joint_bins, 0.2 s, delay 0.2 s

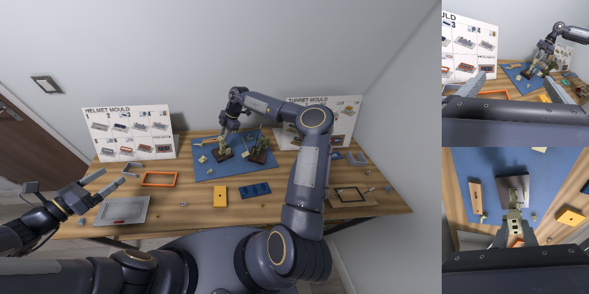R joints 15 58 42 64 144 -77 -83, 579 -106 163, -11 31 -94, -94 -33 1, 25. L joints 61 2 1 130 69 77 49, 350 307 284, 75 -62 -22, -56 -78 29, 110. Torso joints 535. Base. Camera 48 -11 743, 62 -10 -78, -15 -99 0

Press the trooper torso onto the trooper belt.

129 129 128 129 127 129 128 0 128 128 128 128 128 128 128 255 128 128 128 128
